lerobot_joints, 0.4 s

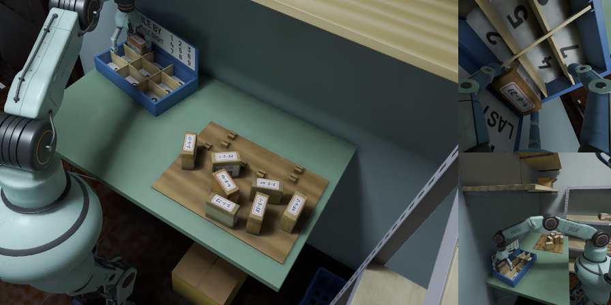R joints -22 60 47 -2 68 -85, 629 252 91, 0 0 -100, -30 96 0, 119, tips 0 -68 147, 58 33 147, -58 34 147. Torso joints 310. Base. Camera -302 -671 1047, 57 28 -78, 53 -85 8
{"j1.pos": -21.7, "j2.pos": 59.7, "j3.pos": 47.4, "j4.pos": -2.1, "j5.pos": 68.1, "j6.pos": -84.8, "grip.pos": 84, "thumb_x.pos": 0.0, "thumb_y.pos": -68.0, "thumb_z.pos": 146.5, "index_x.pos": 58.0, "index_y.pos": 33.4, "index_z.pos": 146.5, "middle_x.pos": -58.3, "middle_y.pos": 33.7, "middle_z.pos": 146.6, "t1.pos": 310.1, "forward.pos": 0.0, "left.pos": 0.0, "turn_left.pos": 0.0}

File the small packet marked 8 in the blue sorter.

{"j1.pos": -21.1, "j2.pos": 54.3, "j3.pos": 51.0, "j4.pos": -2.2, "j5.pos": 69.6, "j6.pos": -84.9, "grip.pos": 84, "thumb_x.pos": 0.0, "thumb_y.pos": -68.2, "thumb_z.pos": 146.6, "index_x.pos": 58.1, "index_y.pos": 33.1, "index_z.pos": 146.4, "middle_x.pos": -58.8, "middle_y.pos": 34.3, "middle_z.pos": 146.3, "t1.pos": 310.1, "forward.pos": 0.0, "left.pos": -0.1, "turn_left.pos": 0.0}
